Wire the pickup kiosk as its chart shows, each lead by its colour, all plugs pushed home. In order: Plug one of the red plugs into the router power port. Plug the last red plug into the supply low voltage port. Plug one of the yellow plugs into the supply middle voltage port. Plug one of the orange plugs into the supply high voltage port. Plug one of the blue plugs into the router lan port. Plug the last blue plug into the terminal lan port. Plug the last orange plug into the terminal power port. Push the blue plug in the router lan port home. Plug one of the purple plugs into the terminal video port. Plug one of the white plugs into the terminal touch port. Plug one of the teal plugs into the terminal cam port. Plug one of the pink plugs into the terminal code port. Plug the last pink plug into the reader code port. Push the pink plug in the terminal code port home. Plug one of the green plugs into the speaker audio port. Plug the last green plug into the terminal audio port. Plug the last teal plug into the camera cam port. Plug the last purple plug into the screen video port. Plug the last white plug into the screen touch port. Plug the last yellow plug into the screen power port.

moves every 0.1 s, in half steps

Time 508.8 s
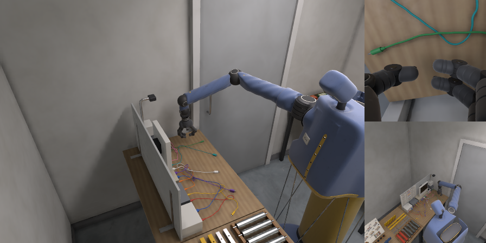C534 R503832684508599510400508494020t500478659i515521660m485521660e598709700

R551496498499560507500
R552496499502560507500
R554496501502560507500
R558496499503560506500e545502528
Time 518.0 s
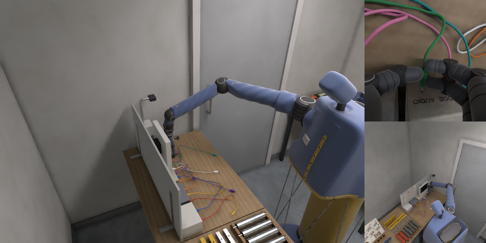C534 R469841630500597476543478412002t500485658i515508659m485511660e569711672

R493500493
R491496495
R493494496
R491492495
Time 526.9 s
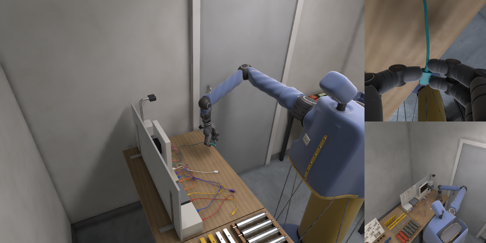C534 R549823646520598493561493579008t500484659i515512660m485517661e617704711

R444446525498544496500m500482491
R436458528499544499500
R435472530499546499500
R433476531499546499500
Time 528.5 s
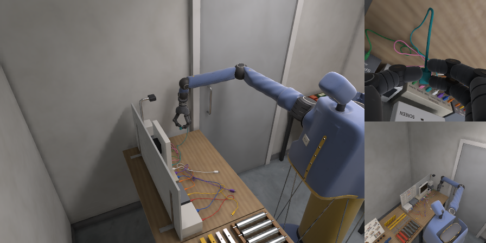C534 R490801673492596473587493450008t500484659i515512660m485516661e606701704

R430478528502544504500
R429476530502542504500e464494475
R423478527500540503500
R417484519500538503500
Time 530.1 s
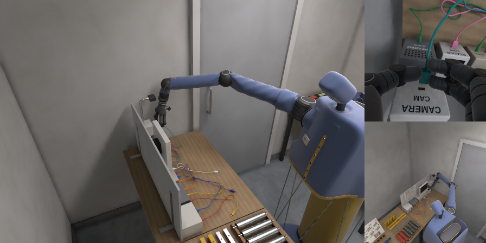C534 R446799676477595481550495413008t500484659i515512660m485516661e576702679

R501500496499498501500
R498502496494498503500
R496502496493498505500
R496502496493496505500
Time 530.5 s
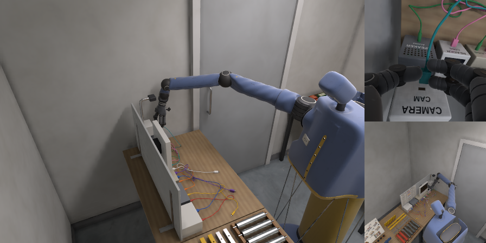C534 R445800676475594478551493414008t500484659i515512660m485516661e576703679

R494502495493496505500
R495502493493496505500
R497504494493496505500
R497504494493496505500
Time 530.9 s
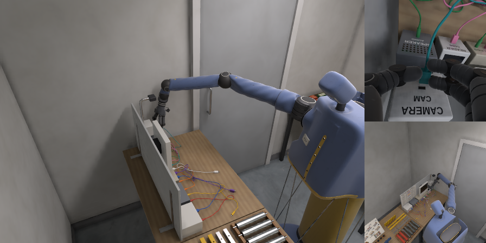C534 R443802675474592472554490416008t500484659i515512660m485516661e576705679

R496502496493498505500
R494500495
R493498493
R491496489t500515491i500490494m500485492
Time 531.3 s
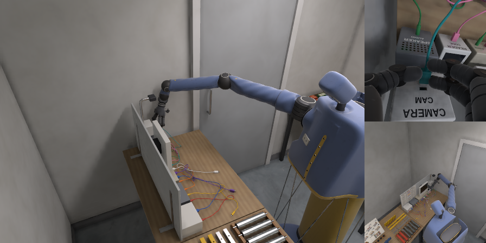C534 R442803675472591469554488417008t500484659i515512660m485517661e575707678

R488496489t500517490i500488493m500483491
R487496488t500518489i500487492m500482490
R485494486
R484494485
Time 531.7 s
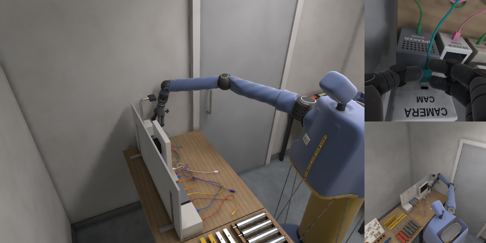C534 R441803675472591469554488417008t500485659i515513661m485518662e573707676

R481494485
R503496497
R505494494
hold
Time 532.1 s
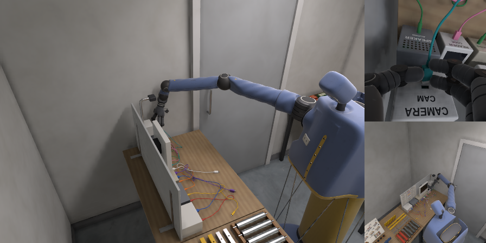C534 R440803674472591469555489417007t500487657i515514662m485519663e573707676

hold
hold
hold
R517484499
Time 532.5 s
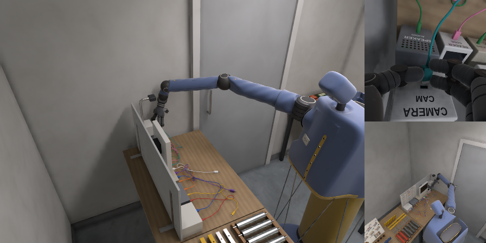C534 R440803674472591469555489417007t500487657i515514662m485519663e574707677

R538478505
R571486508501502499500
R593502499504502496500t500514492i500485491m500481489
R597524483504504493500t500512493i500487492m500482490
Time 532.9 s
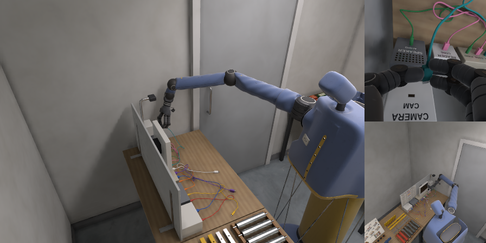C534 R455802675473592472553490416007t500487657i515514662m485519663e587706691

R591544467504504493500t500514492i500485491m500481489
R585556458504504493500t500515491i500484490m500479488
R585556458505506491500e540518531
R586554460505506491500e532514524
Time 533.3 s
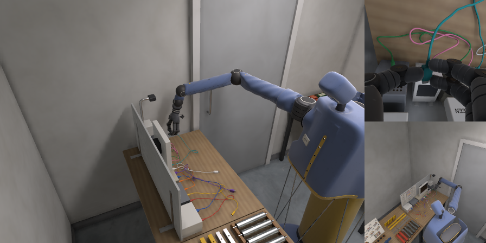C534 R473814666477595477549491413007t500486658i515514662m485518663e600710701

R586552460505506491500t500516490m500480488
R585552461505506491500
R583558463505506491500t500514491i500486491m500481489
R572564466505506491500t500516490i500485491m500480488
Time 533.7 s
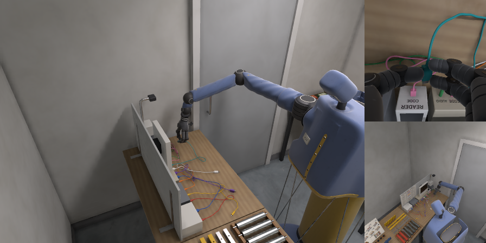C534 R491826659481597483544493410007t500486658i515514662m485518663e607713706

R561576472502506491500t500514491i500486492m500481489
R538584483501504493500i500487492e484520491
R517580494501502496500t500512493i500488493m500483491e475522485
R506558497t500514491i500487492m500482489
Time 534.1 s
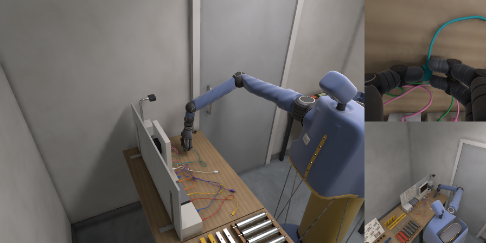C534 R497844656485598485541492409007t500486658i515514662m485518663e606718705

R504536498t500515490i500486491m500480488
R503512497t500516490i500485491
Rt500513492i500488493m500482490
R504500498m500483490
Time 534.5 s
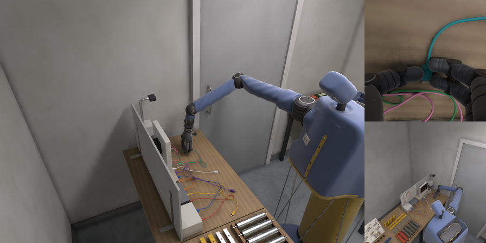C534 R497847656485598485541492409007t500486658i515514661m485518663e605719705

Rt500515490i500487492m500481489
R501496499t500516489i500485491m500480488
hold
hold
Ri500486492
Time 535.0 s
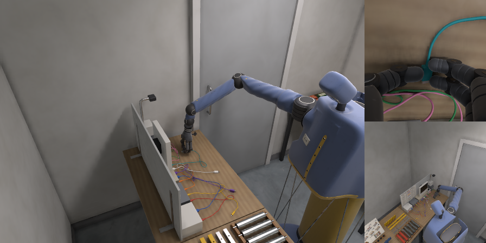C534 R497847656485598485541492409007t500486658i515514661m485518663e605719704

Rt500514491i500488493m500483490
Rt500506496i500495497m500492496
Rt500499500i500501500m500501500
Rt500498500i500502500m500502500
Rt500496500i500504500m500504500
